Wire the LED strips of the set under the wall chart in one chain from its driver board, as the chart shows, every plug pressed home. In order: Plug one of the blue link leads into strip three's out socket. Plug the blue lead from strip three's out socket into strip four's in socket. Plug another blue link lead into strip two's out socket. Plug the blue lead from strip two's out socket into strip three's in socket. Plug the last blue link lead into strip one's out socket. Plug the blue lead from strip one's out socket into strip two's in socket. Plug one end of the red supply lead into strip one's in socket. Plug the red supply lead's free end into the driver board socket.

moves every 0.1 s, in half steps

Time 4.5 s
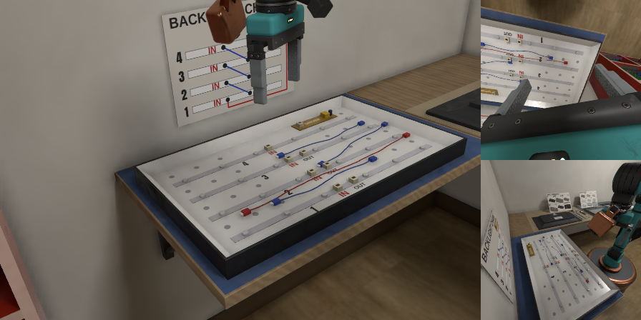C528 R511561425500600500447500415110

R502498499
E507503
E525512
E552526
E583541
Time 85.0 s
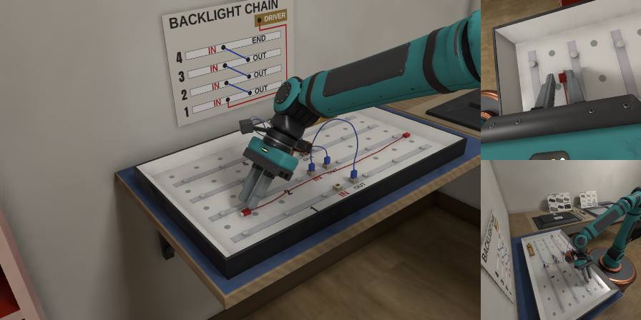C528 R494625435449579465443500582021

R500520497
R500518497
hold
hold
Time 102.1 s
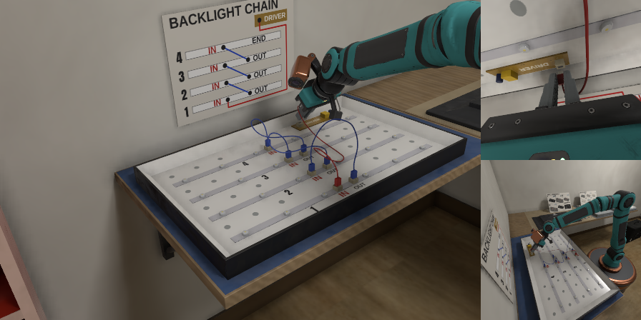C528 R535622538464577553417500444012

hold
hold
hold
hold
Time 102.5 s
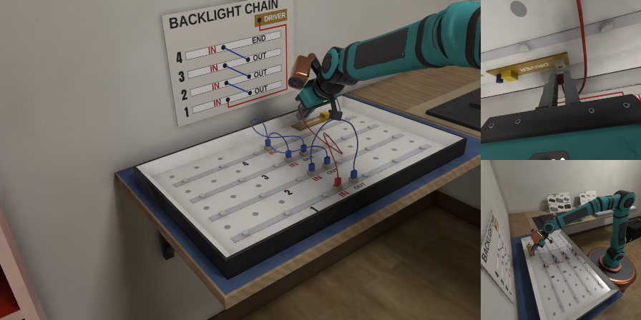C528 R535622538464577553417500444012

hold
hold
hold
hold
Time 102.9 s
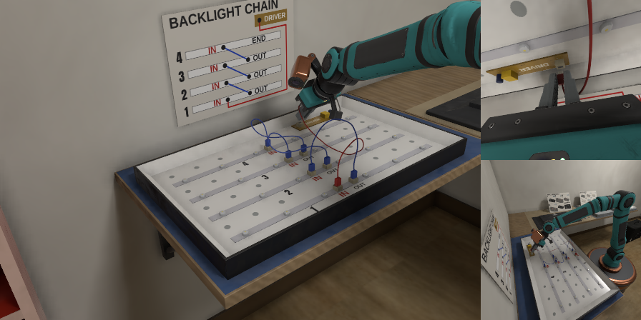C528 R535622538464577553417500444012

hold
R501498498
R499504496
R497508495
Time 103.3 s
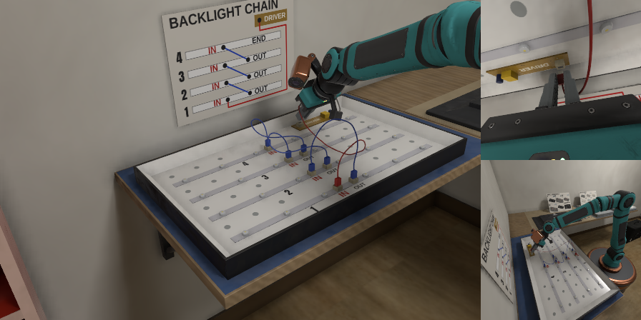C528 R535623538464577553417500444012

R497512495
R499510496498500499500
R501510498
R501510496
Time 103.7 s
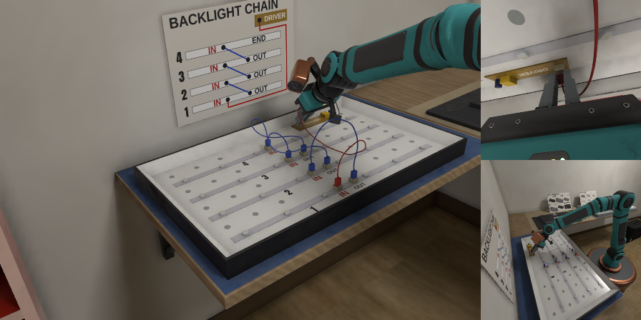C528 R534625538464577553417500444012

R501514496
R501516496
R501514496498500499500
hold
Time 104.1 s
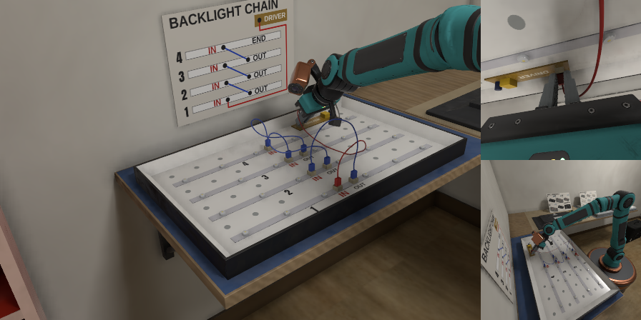C528 R534626538464576554417500444012

hold
R501504496
R501498498496500499515
R501498498498500499509
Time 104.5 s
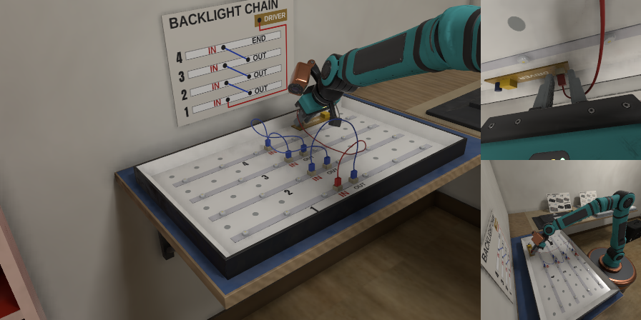C528 R534626538464577553417500444027

hold
R501494496
hold
hold
hold
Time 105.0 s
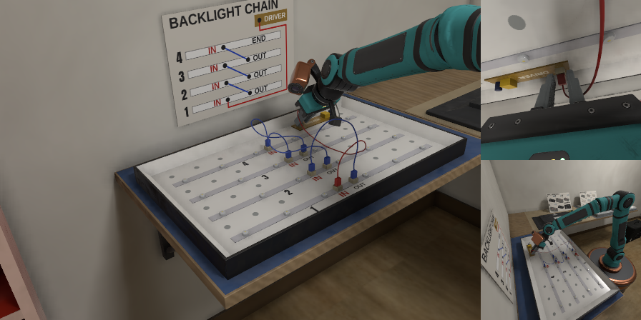C528 R534626538464577553417500444021

hold
hold
hold
R499496497
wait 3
R510476482
R521452469
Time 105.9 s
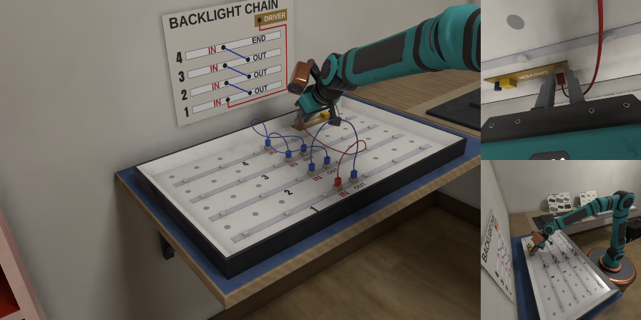C528 R534626537464577553417500444021

R530424455500500500500
R531412452
R531406453
R531402453500500500540
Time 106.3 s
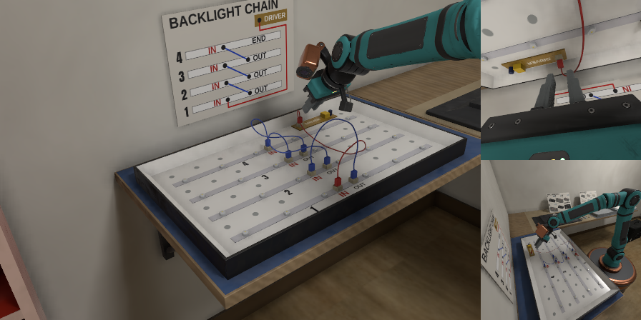C528 R540611529464577553417500444021

R530400455500500500540
R530402455500500500540
R526412460500500500521
R522424465
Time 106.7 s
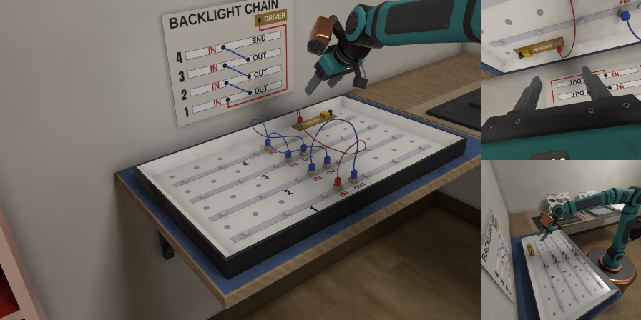C528 R545594522464577553417500444069

R513454479
R506476489
hold
hold
